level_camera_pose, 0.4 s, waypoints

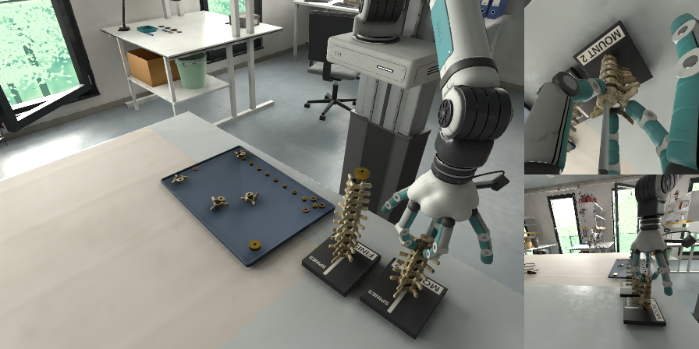R 288 462 427, 0 100 0, -70 0 -72, 34, tips 0 -25 147, 92 -30 144, 15 20 147, -15 20 147, -92 -30 144. Base. Camera 626, -1 59 81, 100 2 0
R572616357500600500430500428034t500500500i500500500m500500500r500500500l500500500 B500500500

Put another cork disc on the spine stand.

R572616357500600500430500428151t500438501i519494487m536550501r464549501l480493486
